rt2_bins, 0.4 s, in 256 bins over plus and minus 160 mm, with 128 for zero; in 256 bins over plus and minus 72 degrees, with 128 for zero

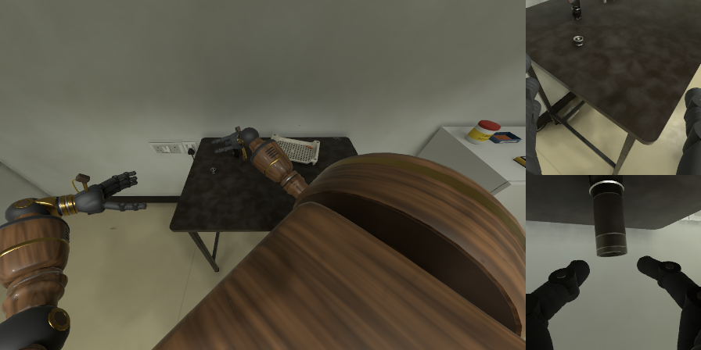R 728 -485 113, 77 -22 -60, 30 95 2, 41, tips 0 -30 145, 23 102 129, 0 29 147, -23 103 129. L 682 -19 173, -15 -93 -34, -99 16 0, 126, tips 0 75 146, 23 -75 146, 0 -73 147, -23 -75 146. Camera 106 -57 671, 47 -48 -74, -71 -70 0

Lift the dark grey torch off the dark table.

0 129 130 119 127 131 124 170 128 128 128 128 128 128 128 128 128 128 128 128 128 128 128 128 128 128 0 128 128 128 128 128 128 128 128 128 128 128 128
